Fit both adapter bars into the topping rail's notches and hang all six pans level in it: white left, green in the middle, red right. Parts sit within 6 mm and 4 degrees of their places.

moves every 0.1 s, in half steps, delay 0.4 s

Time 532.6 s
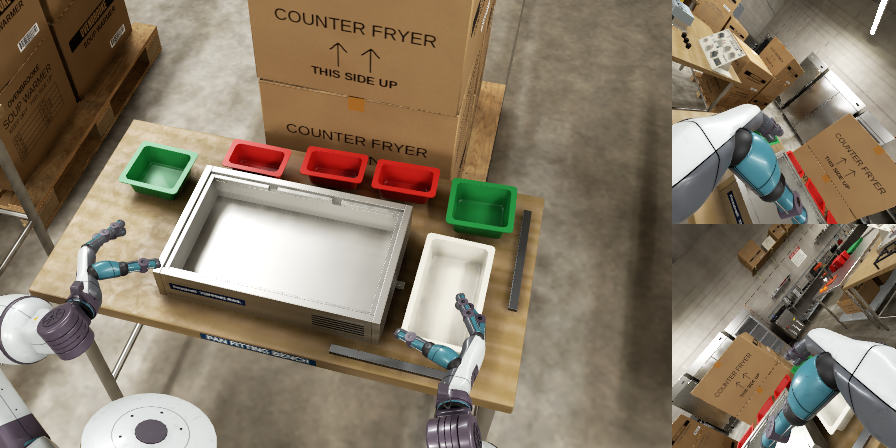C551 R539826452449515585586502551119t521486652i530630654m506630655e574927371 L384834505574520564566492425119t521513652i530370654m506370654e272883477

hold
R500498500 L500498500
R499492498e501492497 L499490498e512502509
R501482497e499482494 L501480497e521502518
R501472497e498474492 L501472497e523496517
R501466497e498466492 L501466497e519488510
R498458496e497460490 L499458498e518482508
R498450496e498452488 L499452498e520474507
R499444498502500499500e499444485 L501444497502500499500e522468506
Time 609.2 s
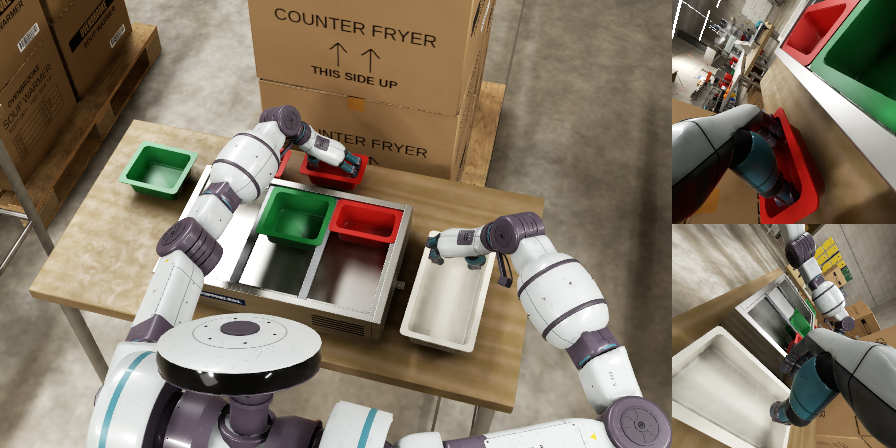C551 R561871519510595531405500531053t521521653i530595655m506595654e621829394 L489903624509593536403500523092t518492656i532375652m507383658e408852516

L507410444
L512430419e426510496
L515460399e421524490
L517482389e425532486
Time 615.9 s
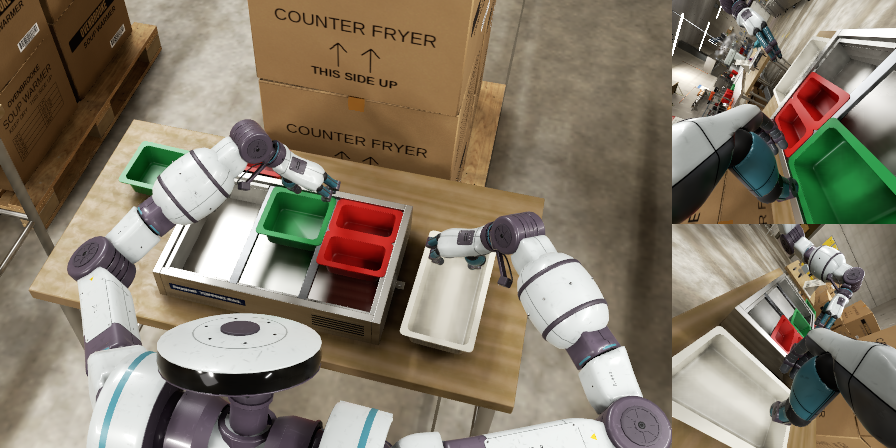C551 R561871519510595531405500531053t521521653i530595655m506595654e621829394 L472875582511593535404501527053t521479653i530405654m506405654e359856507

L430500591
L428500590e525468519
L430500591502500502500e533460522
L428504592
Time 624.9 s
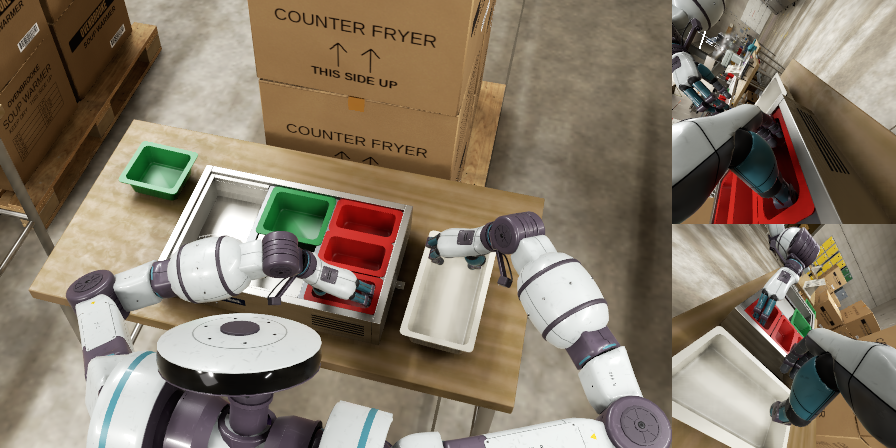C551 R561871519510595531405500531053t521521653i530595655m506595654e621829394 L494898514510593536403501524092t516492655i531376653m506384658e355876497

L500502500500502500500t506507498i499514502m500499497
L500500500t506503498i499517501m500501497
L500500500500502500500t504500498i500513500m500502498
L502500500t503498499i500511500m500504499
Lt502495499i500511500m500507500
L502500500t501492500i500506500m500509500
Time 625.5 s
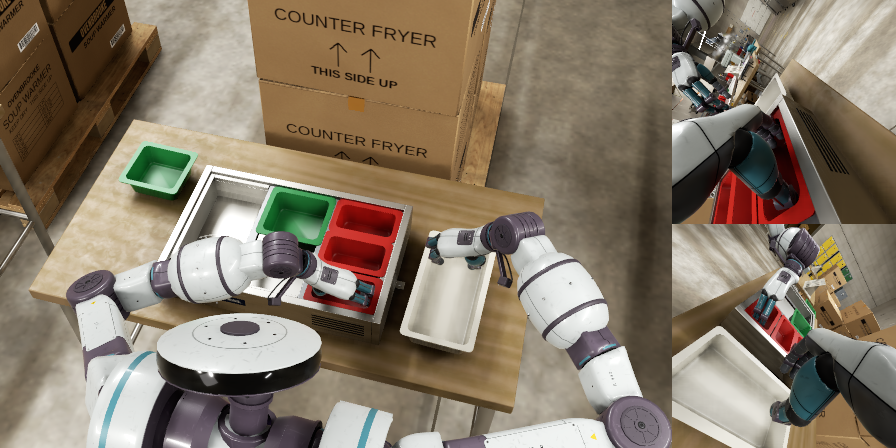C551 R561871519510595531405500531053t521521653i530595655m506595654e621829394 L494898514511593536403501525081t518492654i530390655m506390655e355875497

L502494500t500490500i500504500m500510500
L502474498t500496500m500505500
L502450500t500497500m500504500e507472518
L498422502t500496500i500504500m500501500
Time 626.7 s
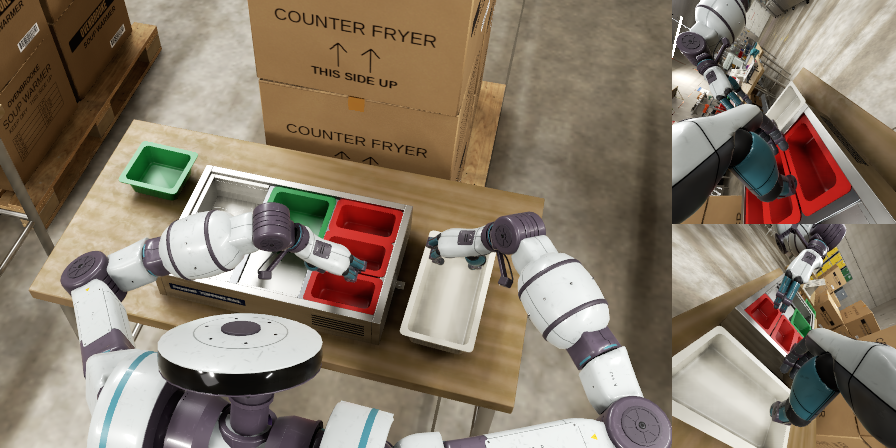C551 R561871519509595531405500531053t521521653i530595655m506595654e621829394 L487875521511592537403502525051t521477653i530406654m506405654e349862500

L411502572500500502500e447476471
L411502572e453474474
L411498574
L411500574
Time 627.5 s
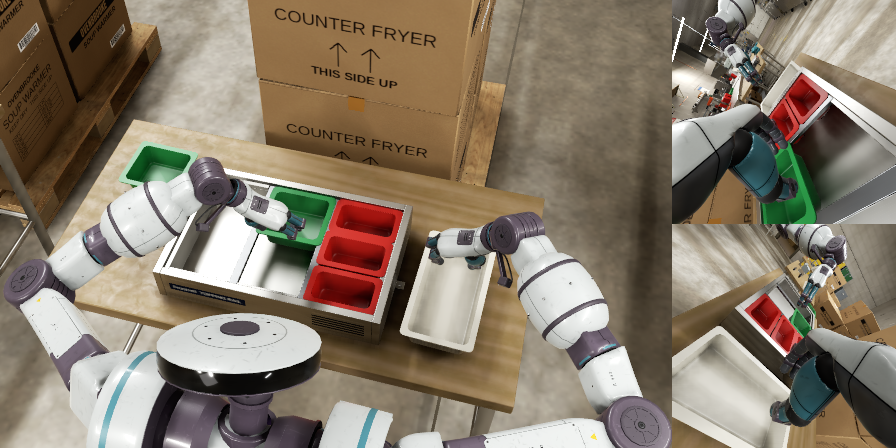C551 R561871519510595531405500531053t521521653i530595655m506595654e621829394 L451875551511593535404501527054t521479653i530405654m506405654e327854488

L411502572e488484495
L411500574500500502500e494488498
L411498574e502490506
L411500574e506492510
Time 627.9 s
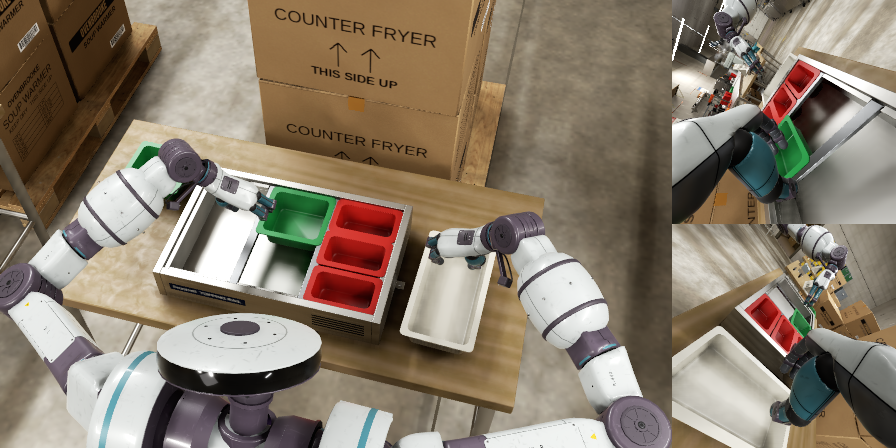C551 R561871519510595531405500531053t521521653i530595655m506595654e621829394 L433875566512593535404501528054t521479653i530405654m506405654e323852485

L411500572500500502500e511492512
L413500572e515490517
L413500572500500502500e519488521
L411502572e525486527
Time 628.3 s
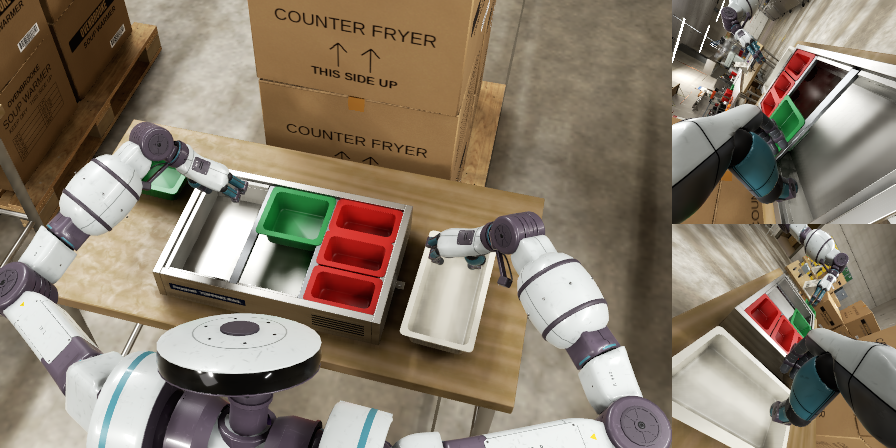C551 R561871519510595531405500531053t521521653i530595655m506595654e621829394 L412875583511593535404501529054t521479653i530405654m506405654e322850486

L411498574e531482531
L411500574502500502500e538478536
L413502572
L413508574500500504500
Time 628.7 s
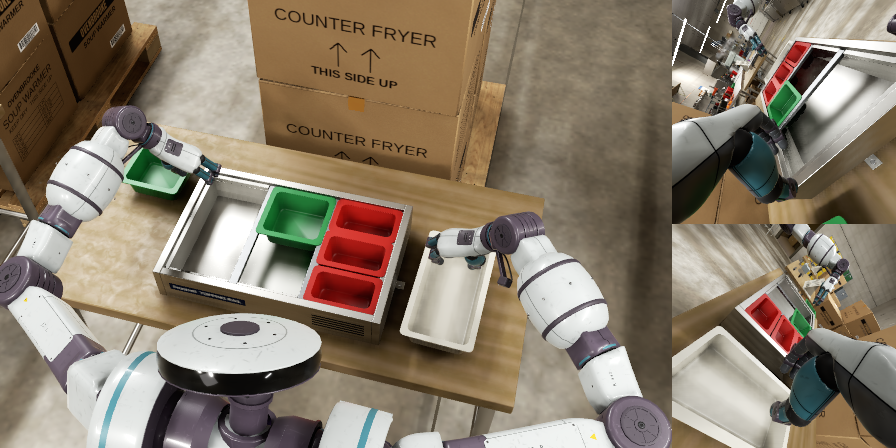C551 R561871519510595531405500531053t521521653i530595655m506595654e621829394 L396876596512593534404501529054t521479653i530405654m506405654e327848490

L417518570
L433546557500500504500
L450570542
L473578525
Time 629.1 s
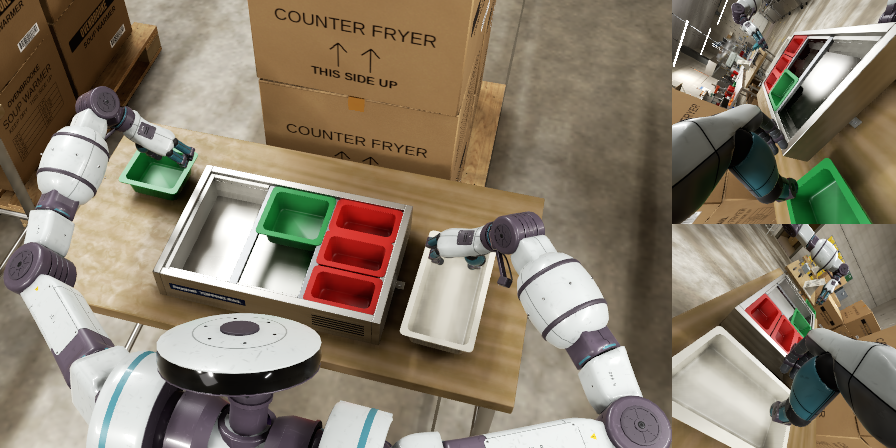C551 R561871519510595531405500531053t521521653i530595655m506595654e621829394 L378876611513593534405502530054t521479653i530405654m506405654e336843499

L491562512
L498538504
hold
hold
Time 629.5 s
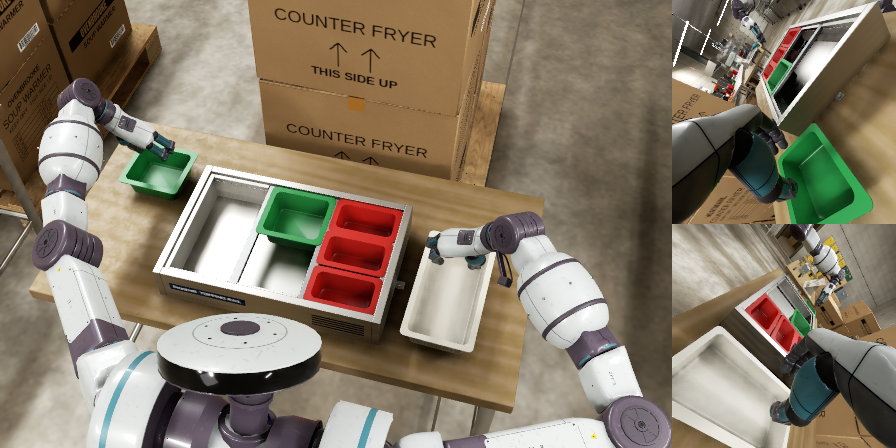C551 R561871519510595531405500531053t521521653i530595655m506595654e621829394 L365886622513593534405502531054t521479653i530405654m506405654e350839508

R500500500
L500504500
L502518502
L504534504
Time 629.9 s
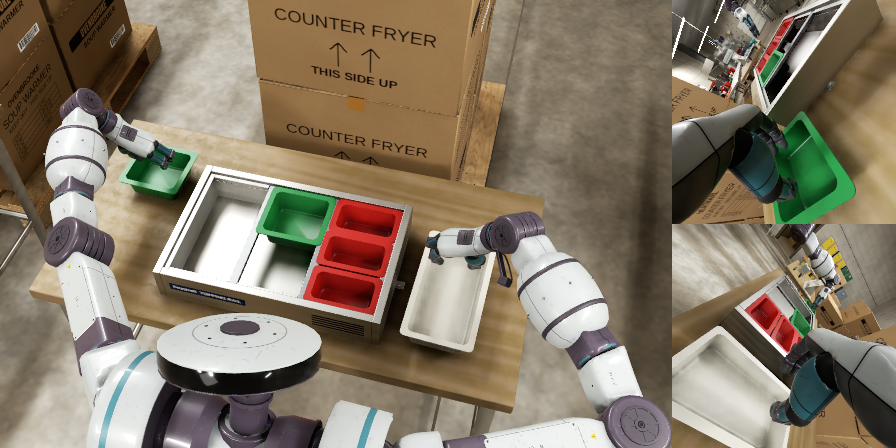C551 R561871519510595531405500531053t521521653i530595655m506595654e621829394 L365893622512593534405501530054t521479653i530405654m506405654e351840508

L506548504
L504554502
L500550500
L500540500
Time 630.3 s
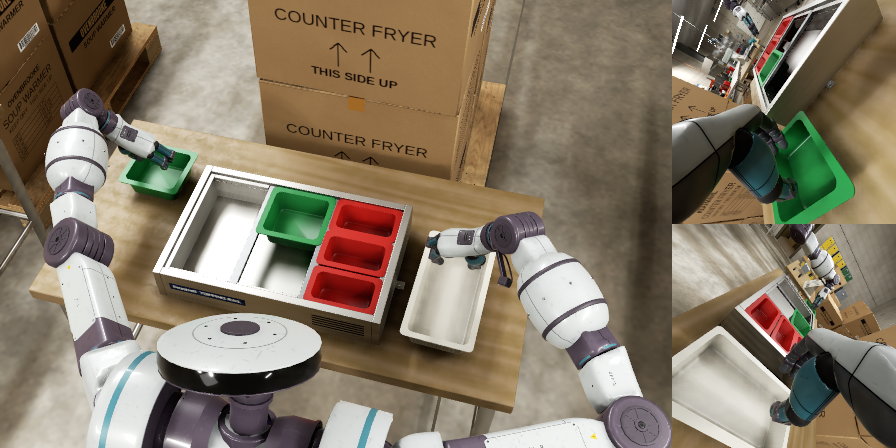C551 R561871519510595531405500531053t521521653i530595655m506595654e621829394 L365895623511593534405500530054t521479653i530405654m506405654e353841508

L500522500
L500508500
hold
hold
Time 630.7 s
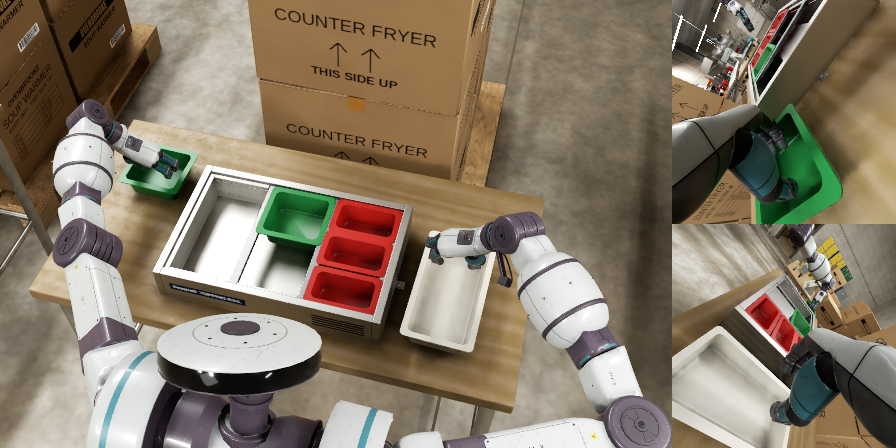C551 R561871519510595531405500531053t521521653i530595655m506595654e621829394 L365905623511593534405500530054t521479653i530405654m506405654e356844510

Lt499510500i500490500m500490500
Lt497514502i500486501m500484502
Lt497517501i500484500m500484502
Lt497515500i501484499m500483501
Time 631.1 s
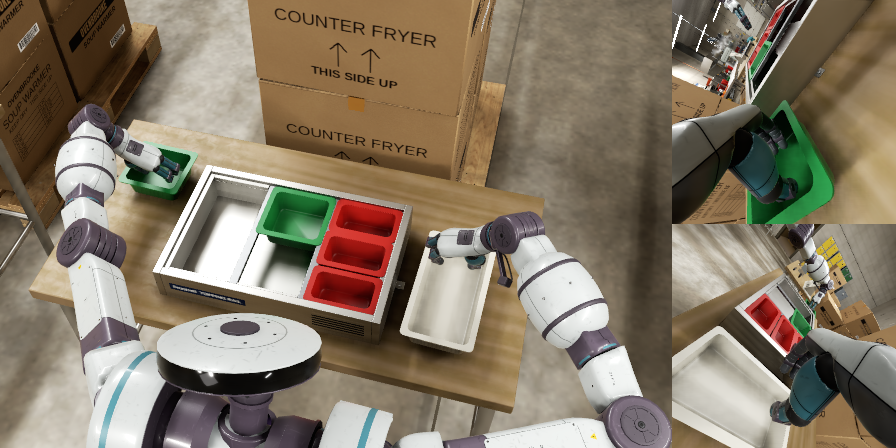C551 R561871519510595531405500531053t521521653i530595655m506595654e621829394 L365907623511593534405500530054t521479653i530405654m506405654e357844510

Lt496520497i501484498m500483500
Lt496525494i502484496m501483499
Lt497531492i501484496m501483499
Lt499533490i501484495m501483498
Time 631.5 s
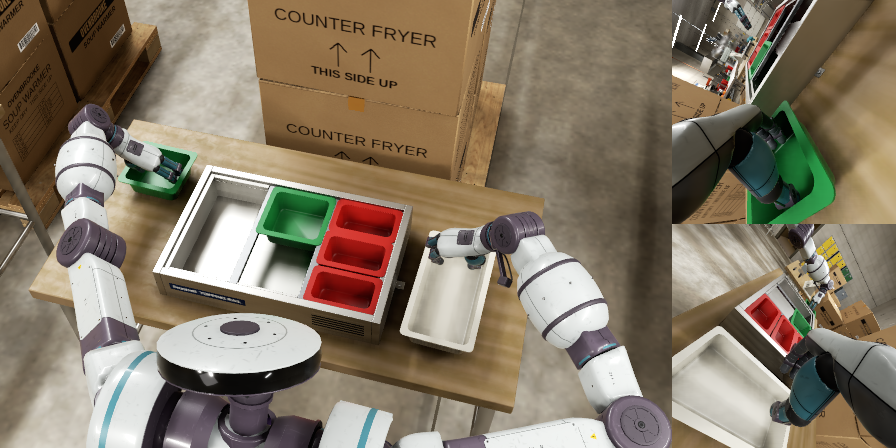C551 R561871519510595531405500531053t521521653i530595655m506595654e621829394 L365907623511593534405500530086t518494655i530386655m506389656e357844510

Lt500533490i501484495m500483498
Lt502534491i501484495m499483498
Lt503534491
hold
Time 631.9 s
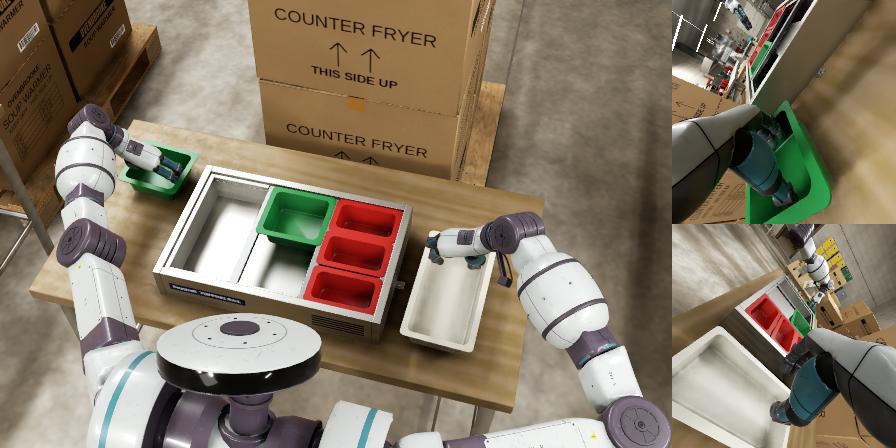C551 R561871519510595531405500531053t521521653i530595655m506595654e621829394 L365907623511593534405501530091t514492655i531377653m507385658e357844510

L500498500
L500484500
L500462500
L500430500
L502408498e470468493
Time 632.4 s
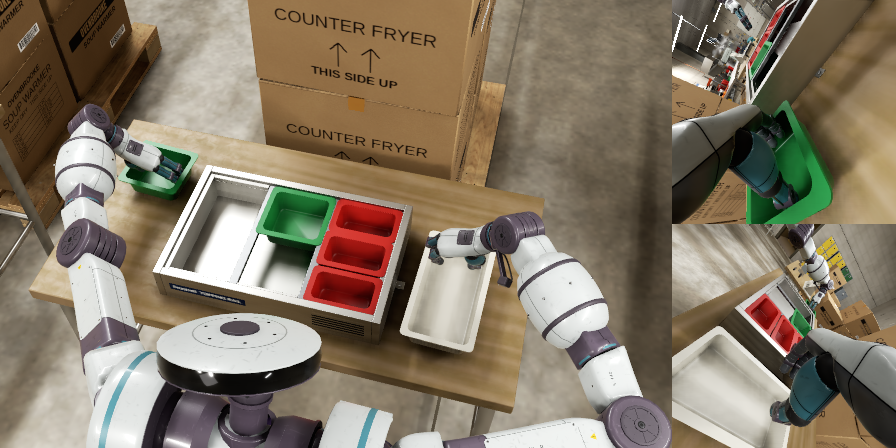C551 R561871519510595531405500531053t521521653i530595655m506595654e621829394 L365907623511593534405501530091t516493655i532377653m507385658e357844510

L506394494
L513392485
L531404469
L548422450
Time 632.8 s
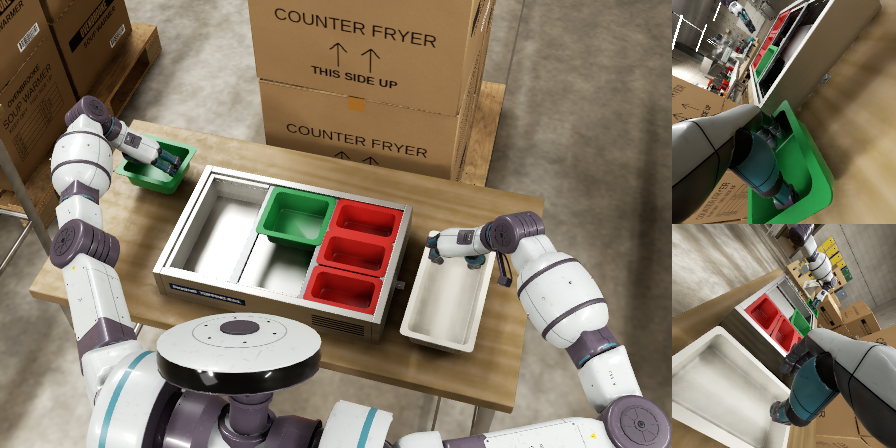C551 R561871519510595531405500531053t521521653i530595655m506595654e621829394 L366895623511593534405500530091t517493655i532377653m507385658e352841508

L561450433e421526444
L572470422500498498500
L578490418
L580498418
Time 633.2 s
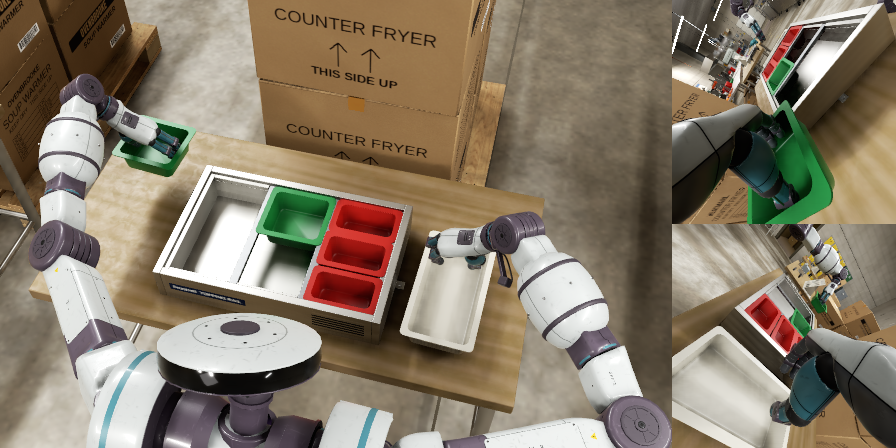C551 R561871519509595531405500531053t521521653i530595655m506595654e621829394 L371875617510593534405499530091t517493655i532377653m507385658e341840502

L580502418498498496500
L580502418e458512458
L578500418
L578500418500500496500
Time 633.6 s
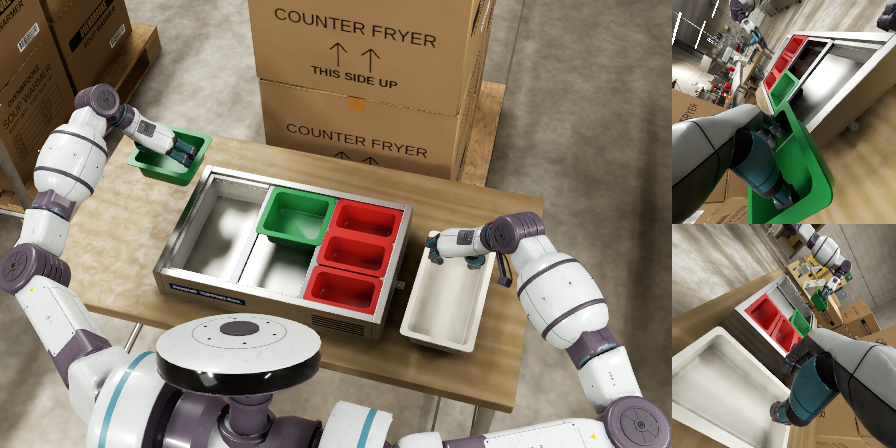C551 R561871519510595531405500531053t521521653i530595655m506595654e621829394 L386871601509593535404498528091t517493655i532377653m507385658e327845491

L580500418
L580502418498498496500
L578500420e483500483
L578502420e487498487
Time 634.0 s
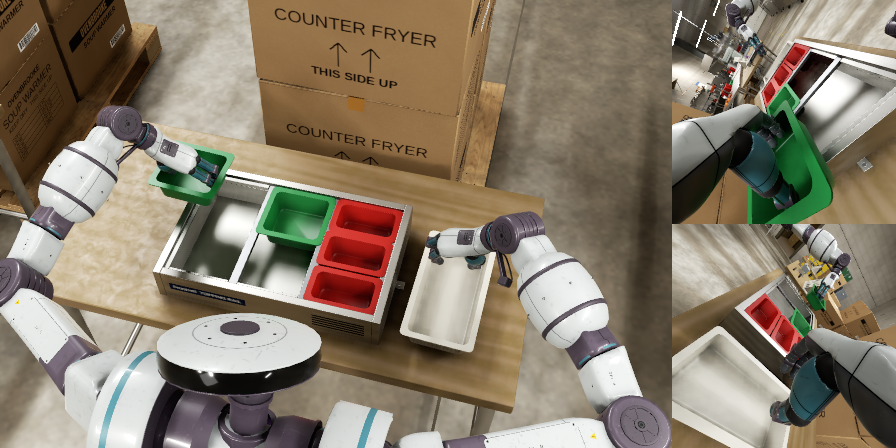C551 R561871519510595531405500531053t521521653i530595655m506595654e621829394 L402871584509593535404499527091t517493655i532377653m507385658e319847484

L580500418500498498500
L580500418
L580500418
L578500420498500498500
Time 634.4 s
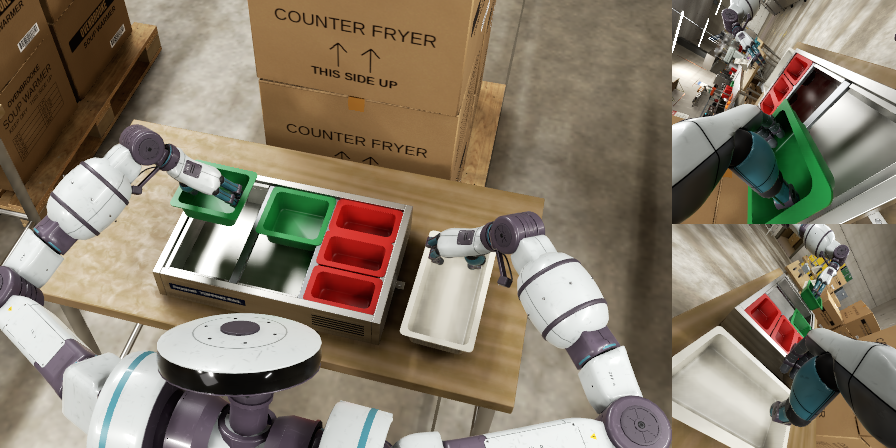C551 R561871519510595531405500531053t521521653i530595655m506595654e621829394 L418871567509593535403500525092t517493655i532377653m507385658e316848480

L578500420498498498500
L578502420e517508515
L574512422500498498500
L567522431
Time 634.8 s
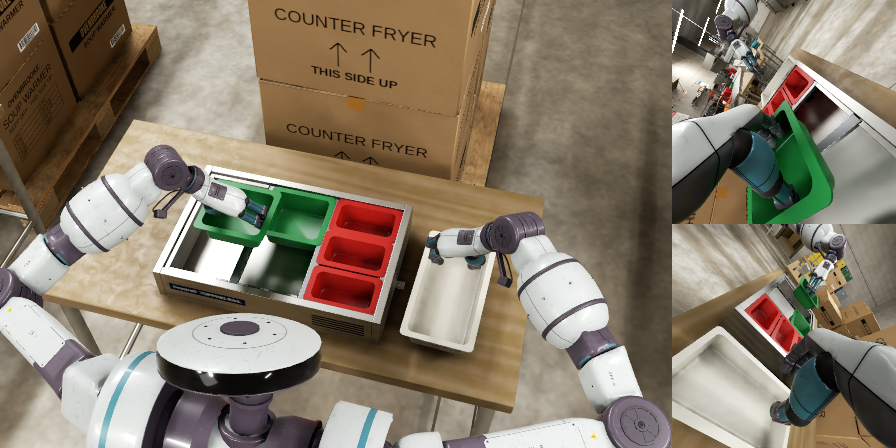C551 R561871519510595531405500531053t521521653i530595655m506595654e621829394 L434871550508593535403500524092t517493655i532377653m507385658e317849480

L544538454
L521542479
L504530496
hold
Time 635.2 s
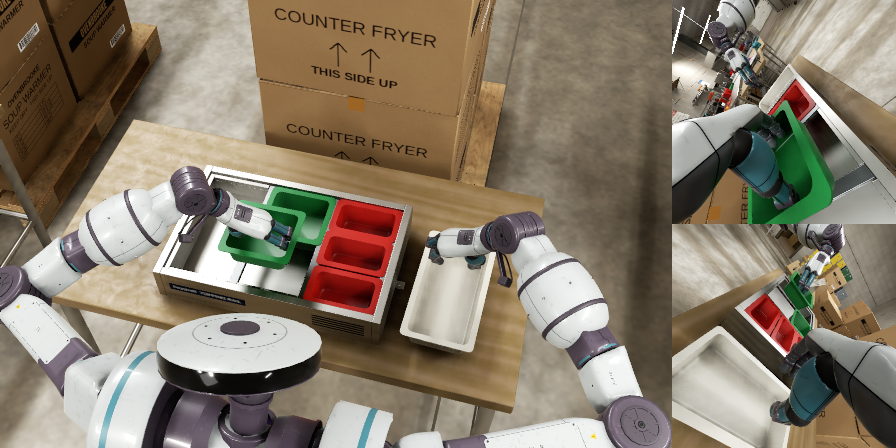C551 R561871519510595531405500531053t521521653i530595655m506595654e621829394 L449874534508593535402500522091t517493655i532377653m507385658e320852483

L498500500
hold
L500502500
L502520504502502500500
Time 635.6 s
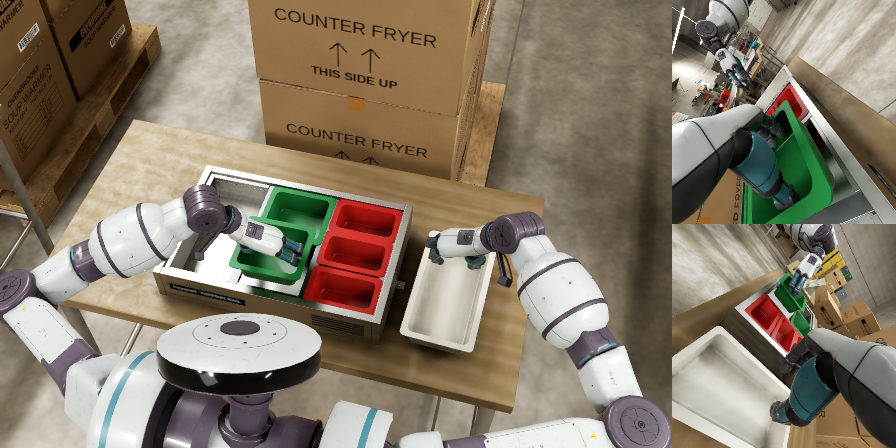C551 R561871519510595531405500531053t521521653i530595655m506595654e621829394 L452880532509593535402501522091t517493655i532377653m507385658e321855483

L504540506
L504552504502504498500
L502552504
L500550502
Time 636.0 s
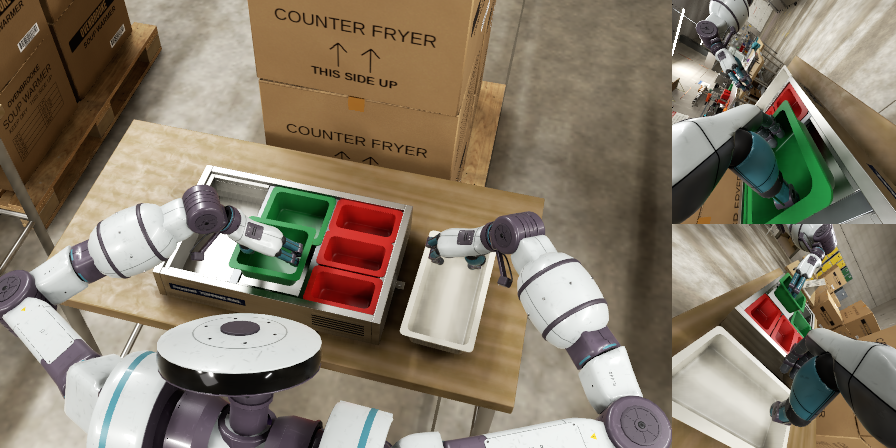C551 R561871519510595531405500531053t521521653i530595655m506595654e621829394 L452881532509593535403501523091t517493655i532377653m507385658e321855482

L500544500
L500532498
L500522498
L500512496
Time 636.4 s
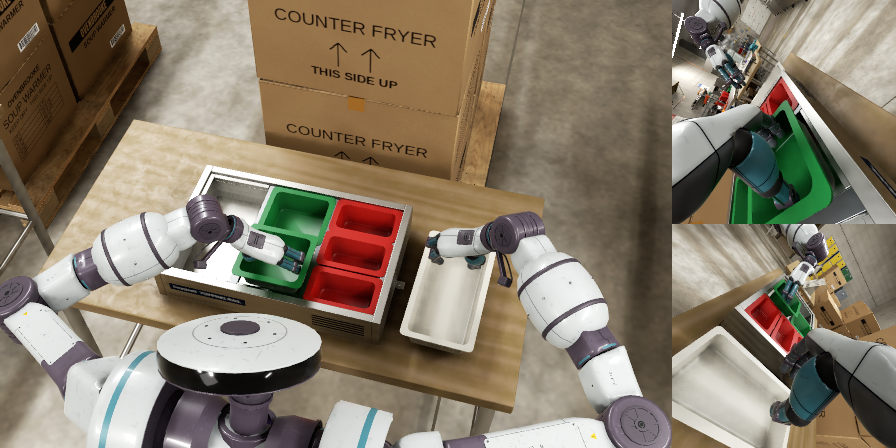C551 R561871519510595531405500531053t521521653i530595655m506595654e621829394 L453892533510593536403501524091t517493655i532377653m507385658e321860480

L498506494
L498504494
L498504496
L500508498e498496500
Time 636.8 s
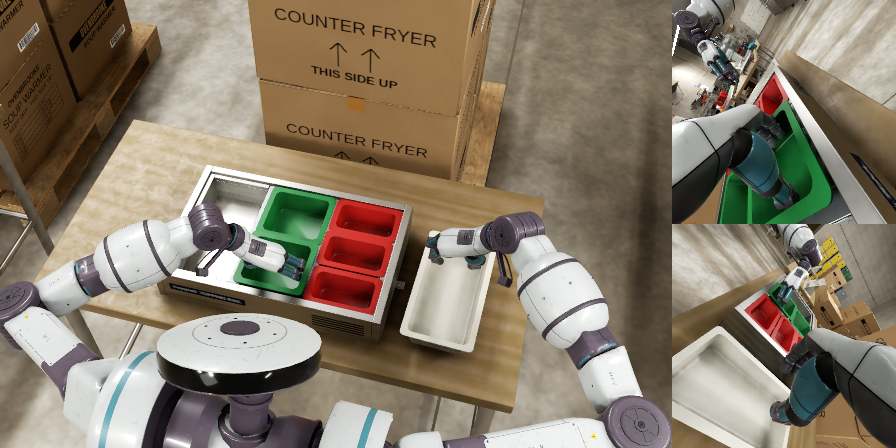C551 R561871519510595531405500531053t521521653i530595655m506595654e621829394 L453897532510593536403501524091t517493655i532377653m507385658e320861479

L500510500
L500508500
hold
hold
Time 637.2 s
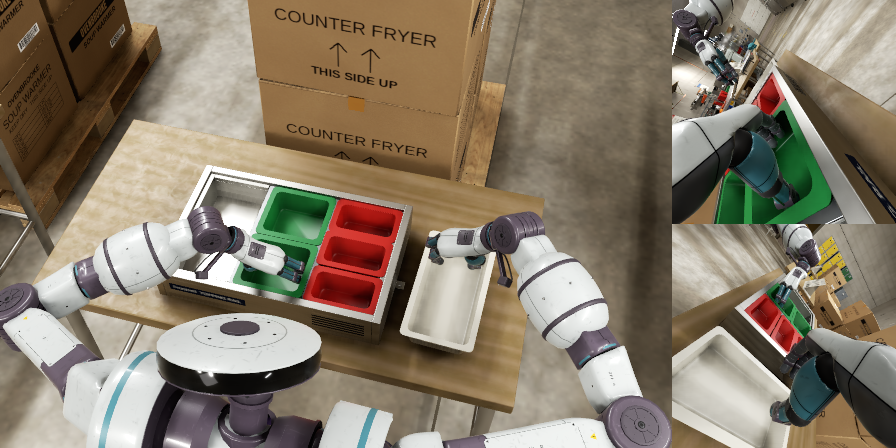C551 R561871519510595531405500531053t521521653i530595655m506595654e621829394 L452898531510593536403501524091t517493655i532377653m506385658e320861478

R500522500 L500502500t505512498i498506501m500491496
R500548500 L500500500500502500500t505508498i498510501m500495496
R500578500 Lt505505498i498513501m500497497
R502590502e498520498 L502500500500502500500t504501498i500512500m499498498
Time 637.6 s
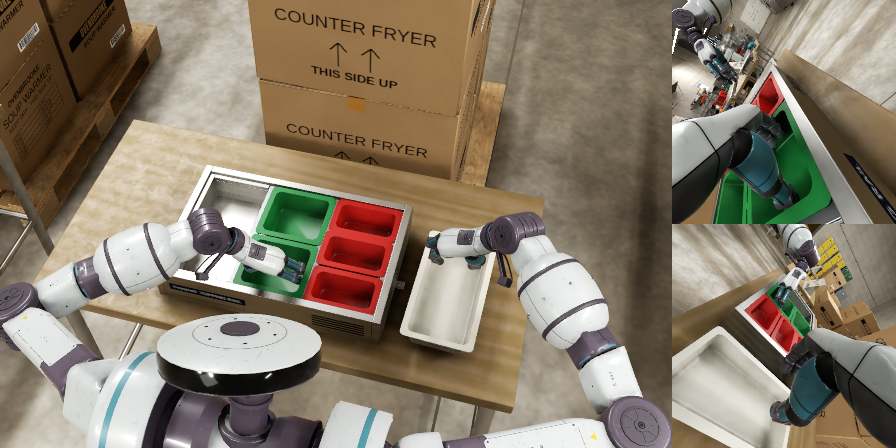C551 R561871519510595531405500531053t521521653i530595655m506595654e621829394 L452899531510593536403501524091t516493655i531377654m506385658e320861478

R500584500 Lt502499499i500511500m499501499
R500562500 L502500498t502497499i500511500m500504499
R498536498 L502500498t501494499i500511500m500506500
L504494500t501491500i500505500m500509500
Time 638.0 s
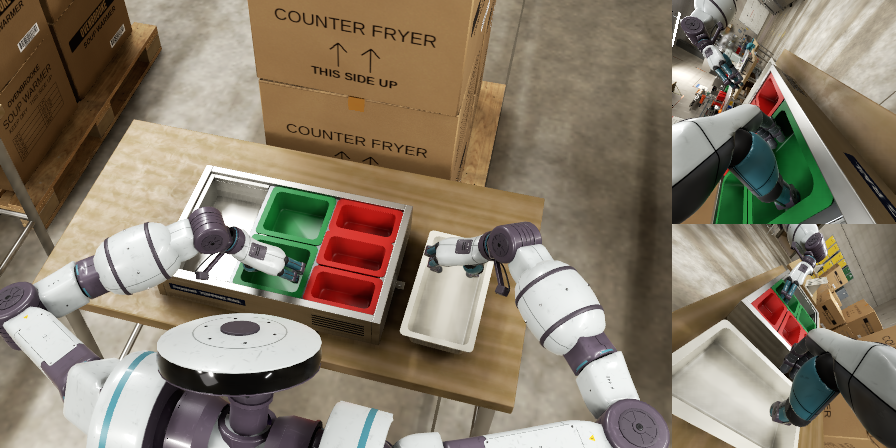C551 R561887519510595530405500531053t521521653i530595655m506595654e621833393 L453899532510593536403500525078t520490654i530392654m506391655e320861479

R500500500 L504474500t500496500i500504500m500510500
L500450500t500497500m500505500
L496420500t500497500m500504500
L488402499500496500500t500497500i500503500m500501500
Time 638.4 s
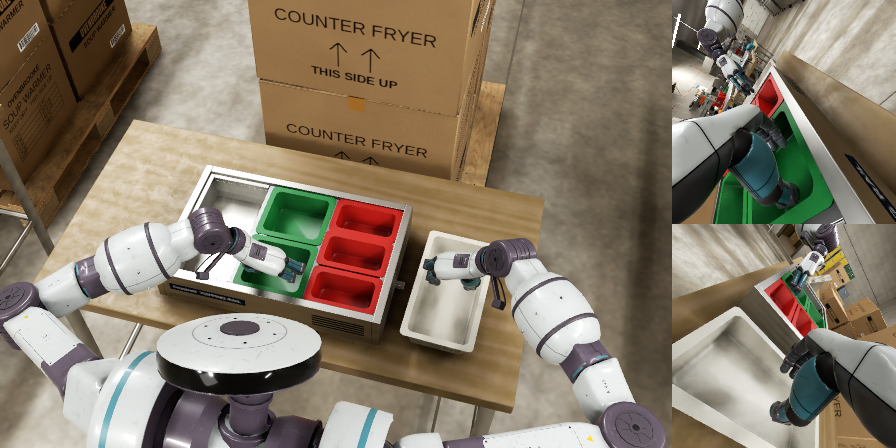C551 R561893519510595531405500531053t521521653i530595655m506595654e620835393 L453898531510593536403501525064t521484653i530403654m506397654e320861479

L462406494498488500500t501486498i500510499m500506499
L430424491498478500500t500499500i500499500m500501500
L403452489498472498500
L389474489498468498500
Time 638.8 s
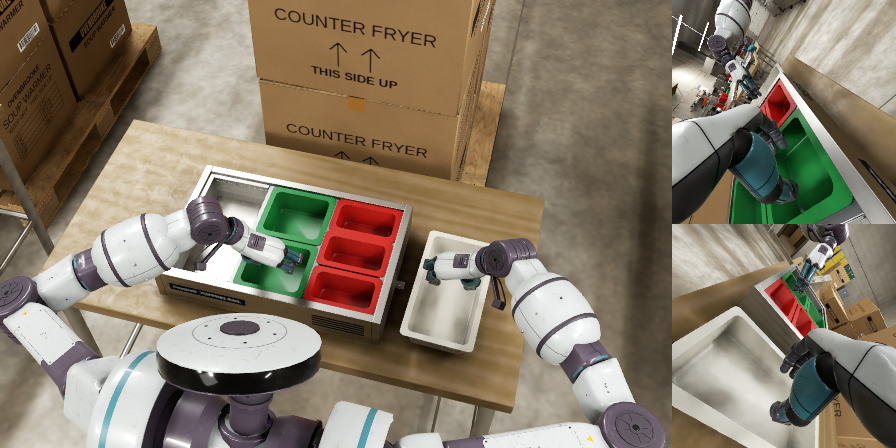C551 R561893519510595531405500531053t521521653i530595655m506595654e620835393 L452884531510593537403501525055t521480653i530405654m506404654e320856481

L385486489496466500500
L387486489496466500500
L389486487498466500500
L387484487498466500500
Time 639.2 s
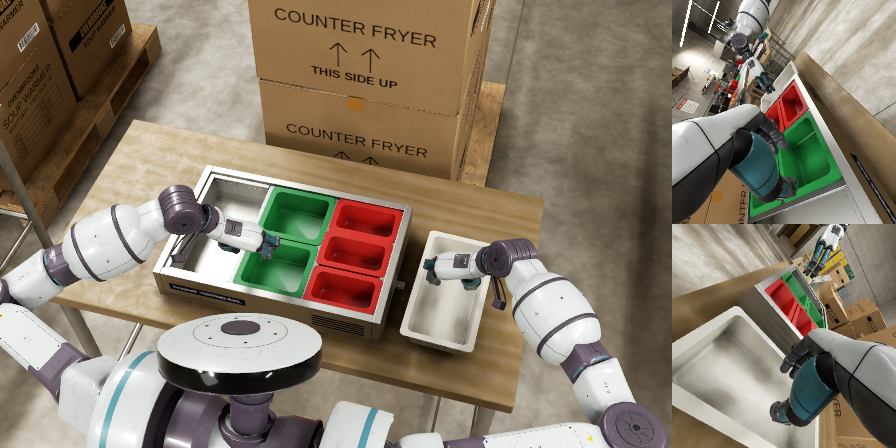C551 R561893519509595531405500530053t521521653i530595655m506595654e620835393 L434873529504593537400502506053t521478653i530405654m506405654e306844469

L387486487498466500500
L385486489498466500500e465388388
L385486489498466500500e477396389
L387484489496466498500
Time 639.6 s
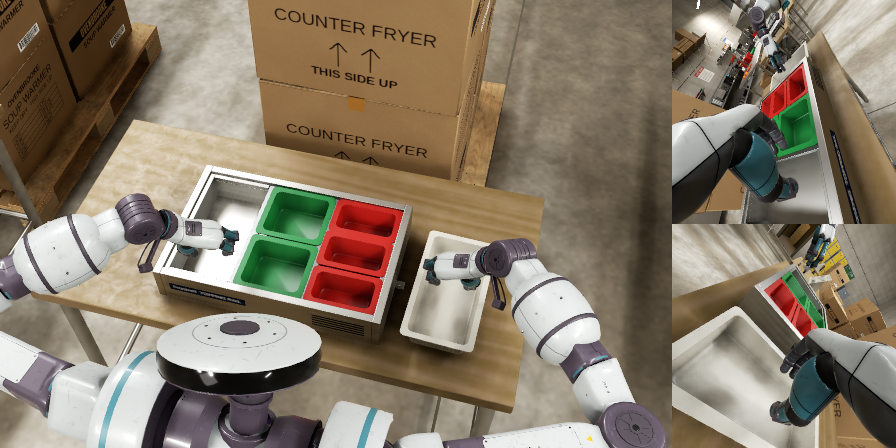C551 R561893519509595531405500530053t521521653i530595655m506595654e620835393 L411870527495594535402502482054t521479653i530405654m506405654e291825447

L387484489496466498500
L385486489498466500500
L385486489498466502500
L387486489498466500500e510444415
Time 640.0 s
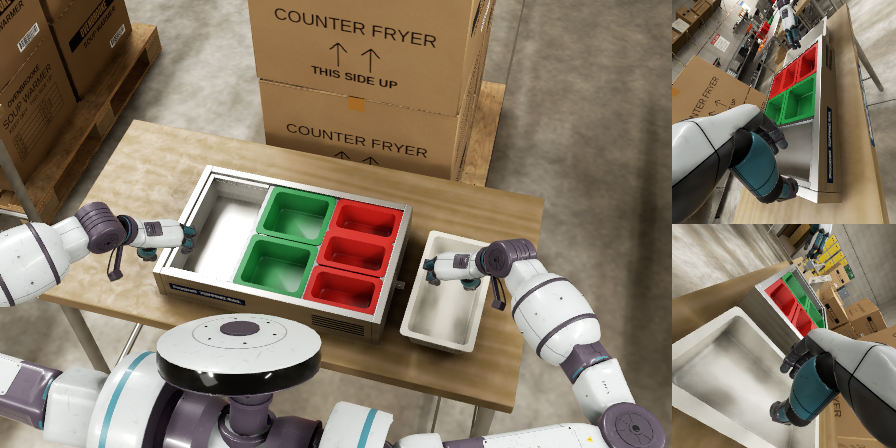C551 R561893519509595531405500531053t521521653i530595655m506595654e620836393 L387867525488594531409502459054t521479653i530405654m506405654e285803424

L391486491498468500500e510456425
L397488491498470500500e513462435
L420490492498476500500
L448494495498484502500
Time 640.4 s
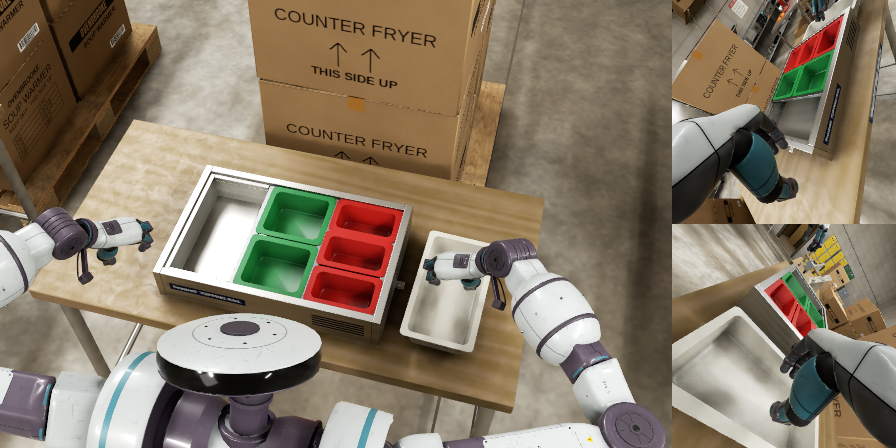C551 R561893519509595531405500531053t521521653i530595655m506595654e620836393 L364864523481595526421501438054t521479653i530405654m506405654e286787405

L474496499498492502500
hold
hold
L500500500
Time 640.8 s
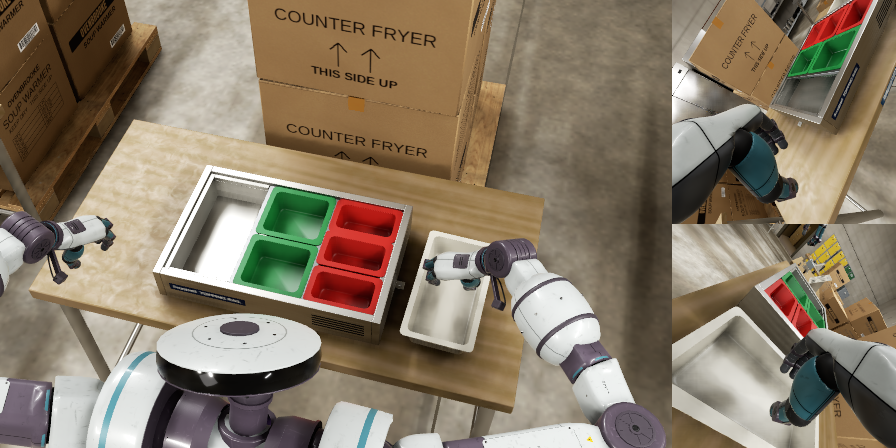C551 R561893519510595531405500531053t521521653i530595655m506595654e620836393 L347862521478595521433501426054t521479653i530405654m506405654e289781395

R500502498
R500516498
R500534498
R500550498
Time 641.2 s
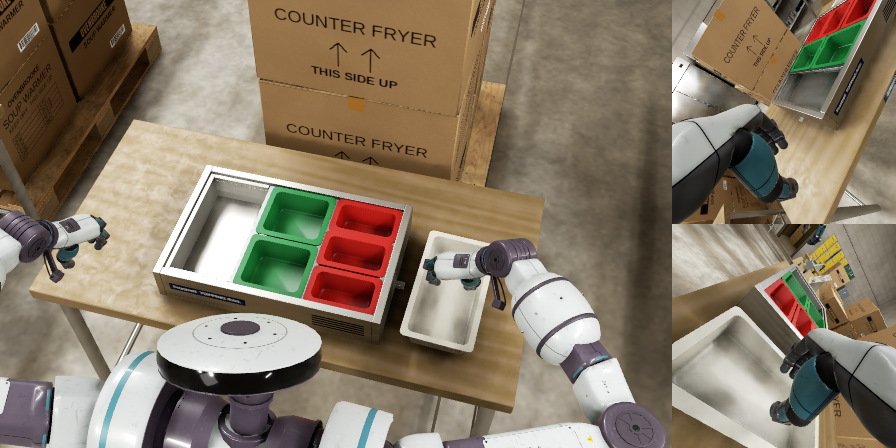C551 R561893519510595531405500531053t521521653i530595655m506595654e620836393 L346862521477595520434500425054t521479653i530405654m506405654e289781394

R500552500
R500548500e498510502
R500538500
R500522498
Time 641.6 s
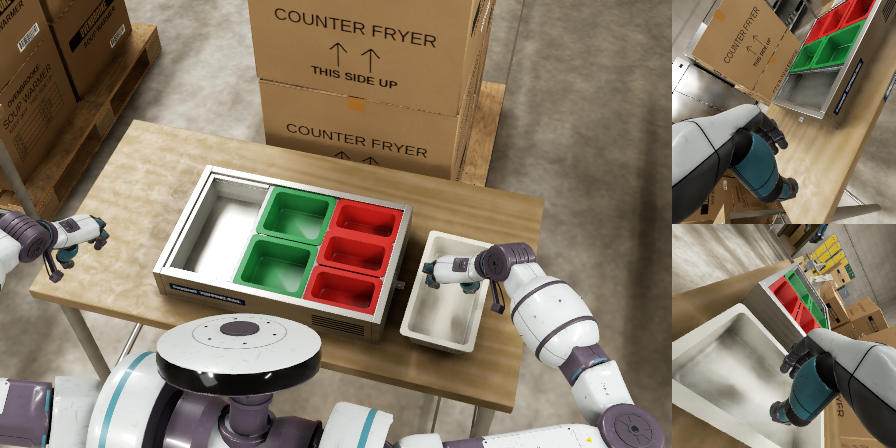C551 R561899519510595531405500530053t521521653i530595655m506595654e620838393 L346862521477595520434500425054t521479653i530405654m506405654e289781394

hold
hold
hold
hold
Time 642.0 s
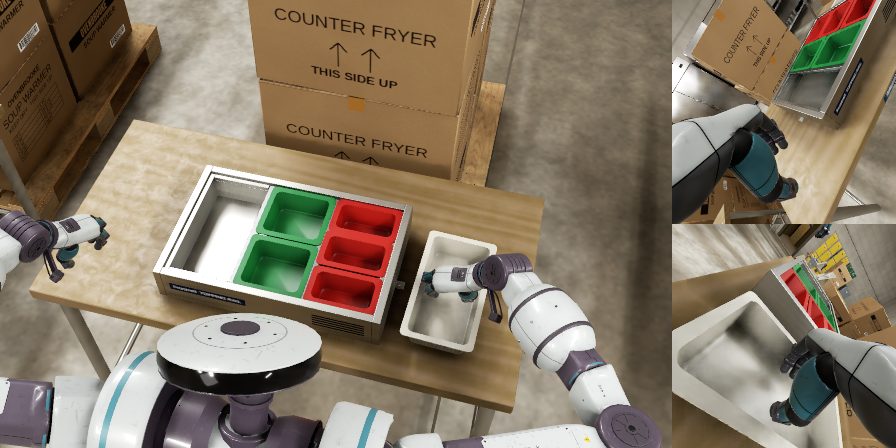C551 R561907519509595531405500530053t521521653i530595655m506595654e620840393 L346862521477595520434500425054t521479653i530405654m506405654e289781394

Rt497480500i500516500m500514501
Rt497484501i500515500m500516502
Rt497482500i501516499m500517501
Rt497485499i502516498m500517500
Rt496482497i502516497m500517499
Rt496474493i501516496m500517499
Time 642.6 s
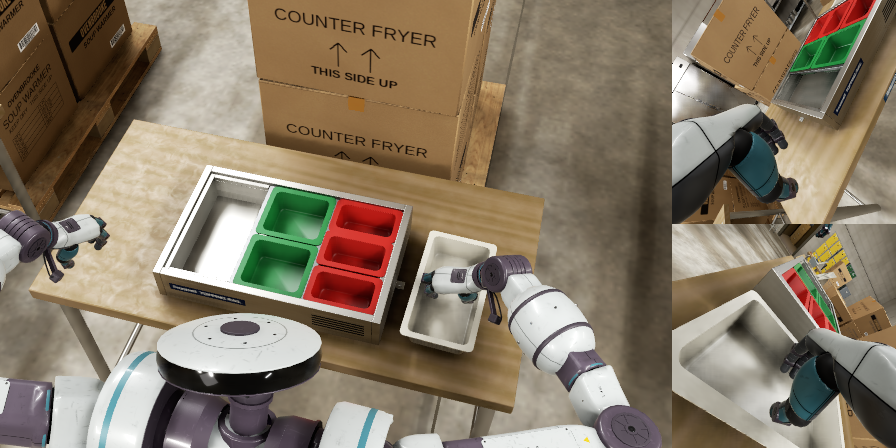C551 R561907519510595531405500531072t520511654i530604655m506603655e620840393 L346862521477595520434500425054t521479653i530405654m506405654e289781394

Rt497467491i501516496m500517499
R500500500t498467491i500516495m500517498
Rt499467491i500516495m500517498
Rt500466492i500516495m500517498
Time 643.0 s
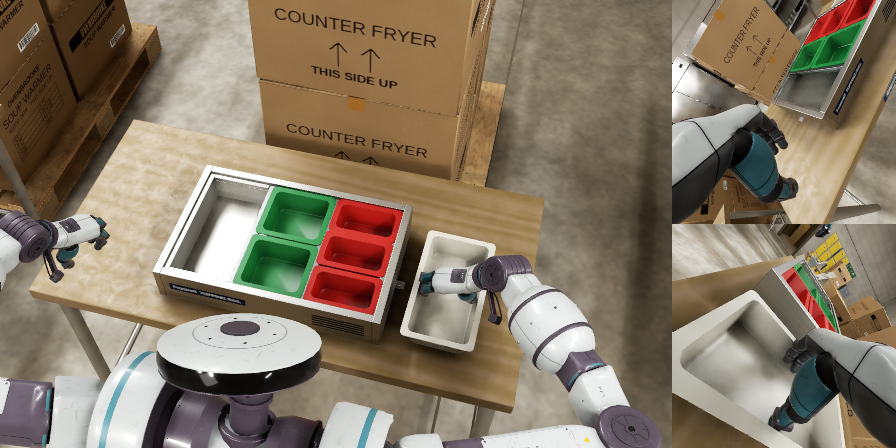C551 R561907519509595531405499531089t516508656i532622653m506612657e620840393 L346862521477595520434500425054t521479653i530405654m506405654e289781394

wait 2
R500482500
R500460500
R500428502
R498406500e504468502
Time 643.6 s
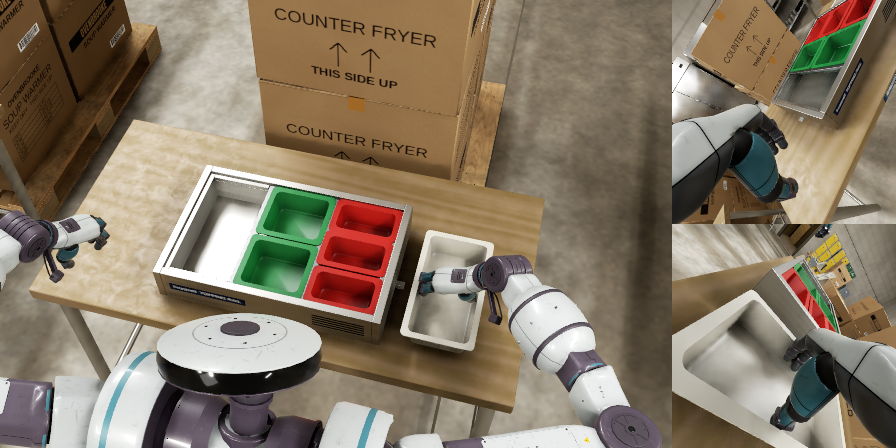C551 R561907519509595531405499531090t515509655i532624653m506616658e620840393 L346862521477595520434500425054t521479653i530405654m506405654e289781394

R490390502e504462504
R478390505
R453404514
R429424521 L500502500
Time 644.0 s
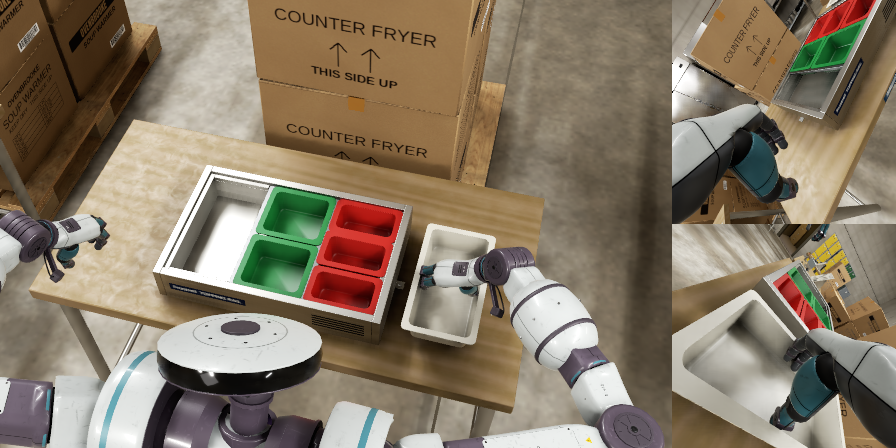C551 R561895519510595531405500531091t515509656i532624653m506616658e620836393 L346862521477595520434500425054t521479653i530405654m506405654e289781394

R407450528e485490565
R397472533e480492575
R391490533e474498581
R389496531e470502582
